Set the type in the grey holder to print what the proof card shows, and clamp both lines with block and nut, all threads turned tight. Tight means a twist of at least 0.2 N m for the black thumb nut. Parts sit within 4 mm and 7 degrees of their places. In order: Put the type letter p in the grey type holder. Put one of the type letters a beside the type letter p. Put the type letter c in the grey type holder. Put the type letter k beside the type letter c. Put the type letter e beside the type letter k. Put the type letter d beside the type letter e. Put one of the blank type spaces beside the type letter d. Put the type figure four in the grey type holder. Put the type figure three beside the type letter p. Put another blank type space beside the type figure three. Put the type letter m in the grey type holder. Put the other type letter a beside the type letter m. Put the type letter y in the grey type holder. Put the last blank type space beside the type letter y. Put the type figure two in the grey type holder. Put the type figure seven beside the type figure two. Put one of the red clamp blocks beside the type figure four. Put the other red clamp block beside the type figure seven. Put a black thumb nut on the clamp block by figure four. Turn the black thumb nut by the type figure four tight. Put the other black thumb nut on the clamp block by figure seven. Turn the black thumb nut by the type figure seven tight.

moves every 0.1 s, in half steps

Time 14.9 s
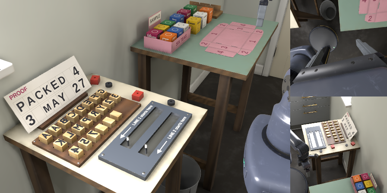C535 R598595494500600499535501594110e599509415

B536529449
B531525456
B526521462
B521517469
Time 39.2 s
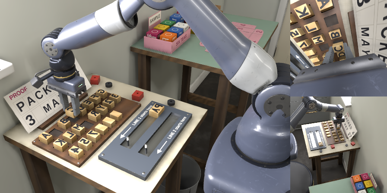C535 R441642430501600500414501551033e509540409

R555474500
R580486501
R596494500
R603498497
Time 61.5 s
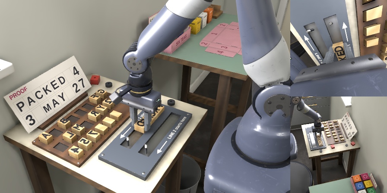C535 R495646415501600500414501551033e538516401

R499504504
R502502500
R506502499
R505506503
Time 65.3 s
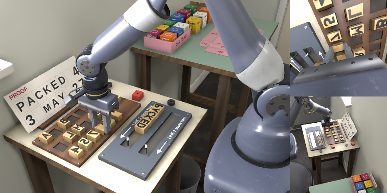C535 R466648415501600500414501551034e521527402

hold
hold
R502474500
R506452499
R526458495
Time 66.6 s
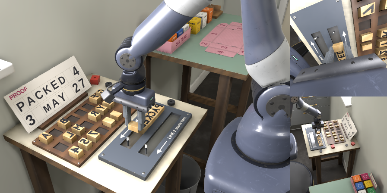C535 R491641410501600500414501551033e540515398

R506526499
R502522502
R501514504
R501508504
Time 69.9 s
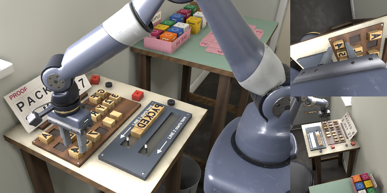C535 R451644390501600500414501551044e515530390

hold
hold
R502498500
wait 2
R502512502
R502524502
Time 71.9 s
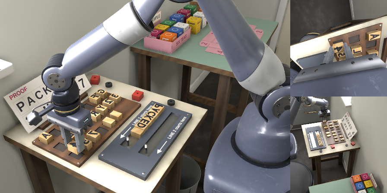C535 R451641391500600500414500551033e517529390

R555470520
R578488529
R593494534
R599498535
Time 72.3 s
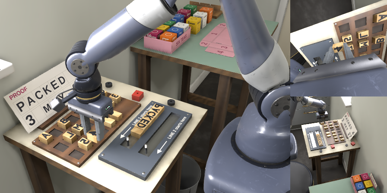C535 R466637396500600499414500551033e528521393

R597500535500500498500
R587508533
R574514528
R553518519
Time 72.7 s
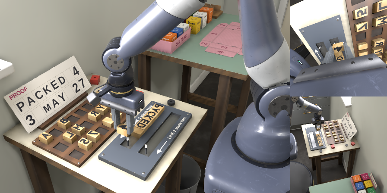C535 R485639403501600499414501551033e539515395

R530520511
R513526505
R505528503
R503524503
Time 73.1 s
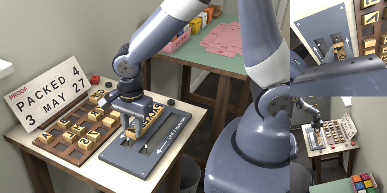C535 R489645405501600500414501551033e537516396

R502514502
R500506502
R500502502
R503502503
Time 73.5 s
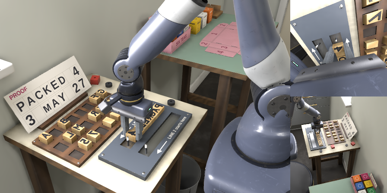C535 R489647405501600500414501551033e535517397

R506502501
R506506501
R505510503
R503508503
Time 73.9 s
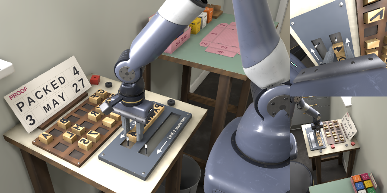C535 R490648406500600500414500551033e534518397

hold
hold
R502502502500500500511
hold
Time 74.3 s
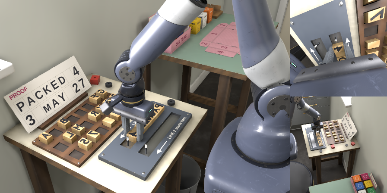C535 R490648406500600500414500551038e534518397

hold
R502500500
R502486500
R502464500
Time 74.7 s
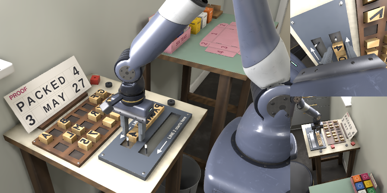C535 R490647406501600500414501551044e535517397

R497458514
R487472540
R478486567
R471494586
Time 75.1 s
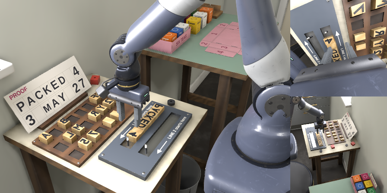C535 R486641416500600499414501551044e538516400

R469498596
R469500598
R467498599
R467498597
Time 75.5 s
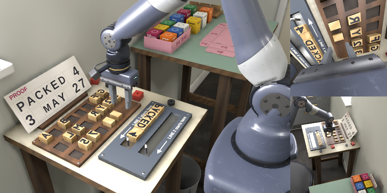C535 R478641438501600499414501551044e532521410

R471502590
R473506578
R482510557
R488510536
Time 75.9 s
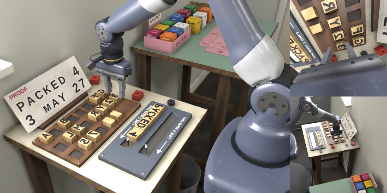C535 R473643452501600499414501551044e527527419

R494508519
hold
R502498500
hold
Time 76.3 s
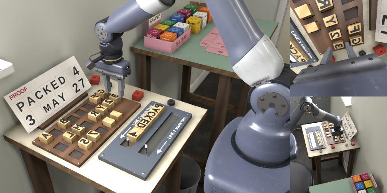C535 R473644455500600499414501551044e526529421

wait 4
R500500498
hold
hold
R500498500
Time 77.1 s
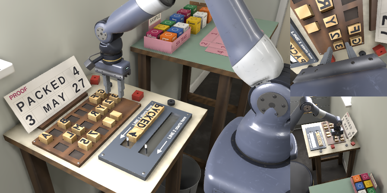C535 R472644454500600499414501551044e526529421

hold
R502500500
R502512500500500498500
R502524500
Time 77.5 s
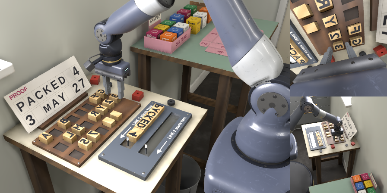C535 R472645454501600500414501551044e525530421

R502522500
R502512500
hold
hold
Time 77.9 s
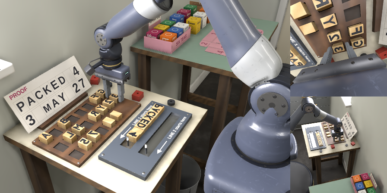C535 R472648455501600500414501551044e524531422

R502500500500500502481
hold
R502498498500500500500
hold
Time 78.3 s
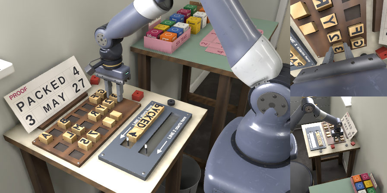C535 R472649454501600499414501551033e524531422

hold
hold
R502474500
R506452499
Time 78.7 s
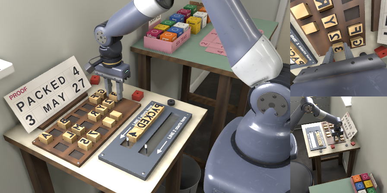C535 R472645455501600500414501551033e525530422

R527456487
R553476472
R575488463
R591494456
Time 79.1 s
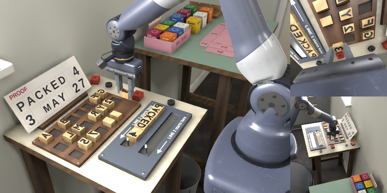C535 R482640450501600500414501551033e533523417

R598498451
R598500451
R596500453
R594500453
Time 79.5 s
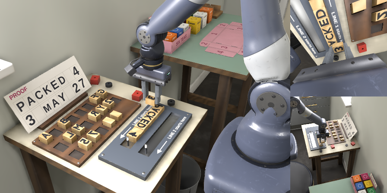C535 R506640438500600500414501551033e546514410

R587502457
R575506465
R554508475
R534510483
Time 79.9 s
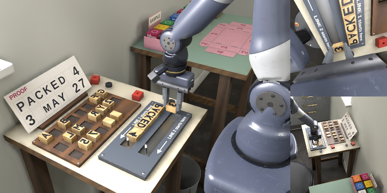C535 R520641431500600500414501551033e556511405

R516518493
R504526499
R502524502
R502516502
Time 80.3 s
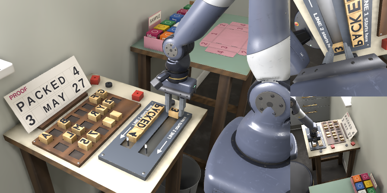C535 R522646430501600499414501551033e553512407

R499508504
hold
R504500501
R506502501
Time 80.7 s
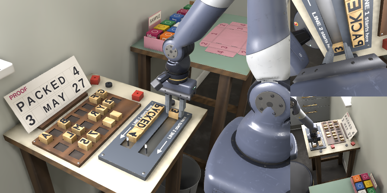C535 R522647431501600500414501551033e552512408

R503508503
R503510503
R502508502
hold
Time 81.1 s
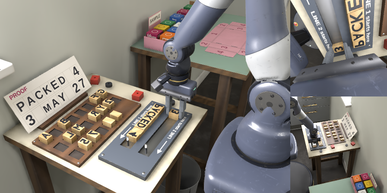C535 R522648431501600499414501551033e550513409

hold
R502504502500500500511
hold
hold
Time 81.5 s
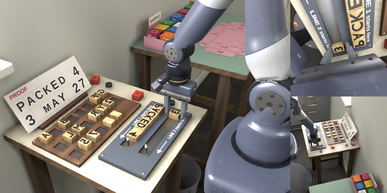C535 R523649431501600499414501551043e550513410

hold
R502486500
R502464500
R485458501
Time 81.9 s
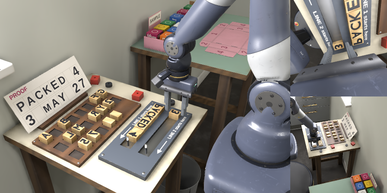C535 R523645431501600499414501551044e554512407

R461472500
R437488499
R418494499
R408498501
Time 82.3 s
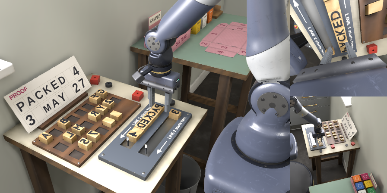C535 R507641431501600500414501551044e550513406

R406500500
R406500498
R408498499
R414500500
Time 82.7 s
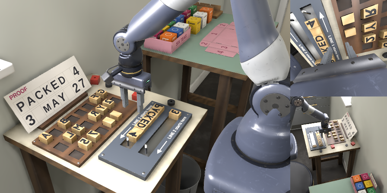C535 R486641431501600500414501551044e537518408

R426506501
R445510500
R467510501
R484508501
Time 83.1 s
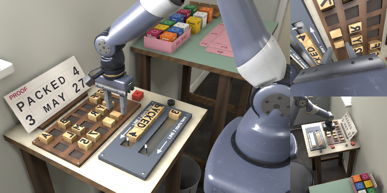C535 R476643431501600500414501551044e529523409

hold
R500498500
hold
hold
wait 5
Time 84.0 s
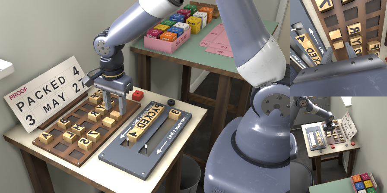C535 R475644431501600499414501551044e528523409

R502514502
R502526502
R504524501
R502514500
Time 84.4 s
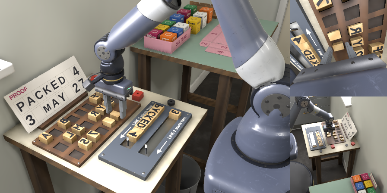C535 R475647431501600499414501551044e526525410

R502504500
hold
R502498500500500500481
hold
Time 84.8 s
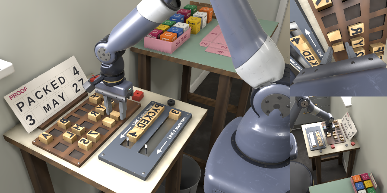C535 R475649431501600500414501551038e526525410

hold
hold
R502500498
hold
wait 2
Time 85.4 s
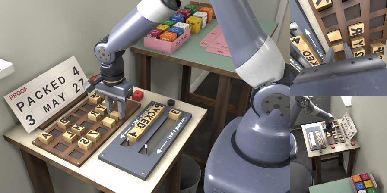C535 R475649431501600500414501551033e526525410

R502476500
R506454499
R531456496
R561474493
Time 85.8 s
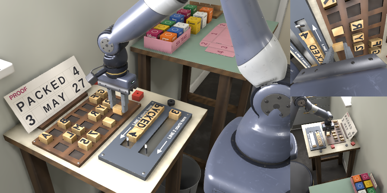C535 R480641430501600500414501551033e531521408

R584486491
R601496489
R609500486
R607500486
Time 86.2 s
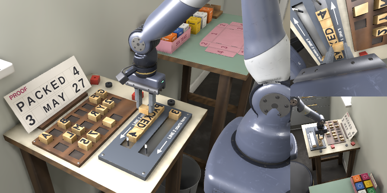C535 R499640428500600499414501551033e545514405

R599502488
R584506489
R561508493
R538510496
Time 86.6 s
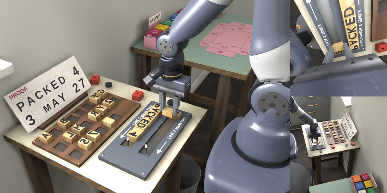C535 R518642426501600499414501551033e555511403

R519518498
R506526499
R502524502
R501516504
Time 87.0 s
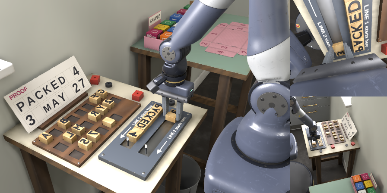C535 R520646426501600499414501551033e551512405

R499506504
R500502502
R502502500
R506504501
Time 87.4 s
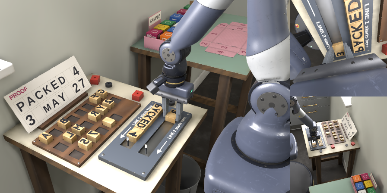C535 R520647426501600499414501551033e550512406

R505508503
R503510505
hold
hold
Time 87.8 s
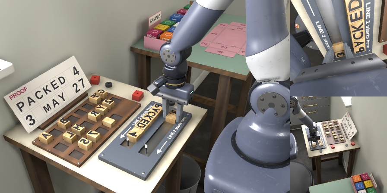C535 R520648426501600499414501551033e549513407

R503504505502500498511
hold
hold
R502502500500500500500
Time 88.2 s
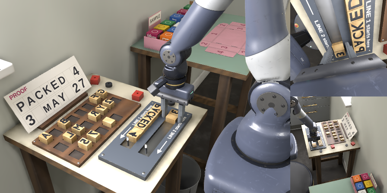C535 R520649427501600500414501551044e549513407

R502496500
R502478500
R496458499
R473462494
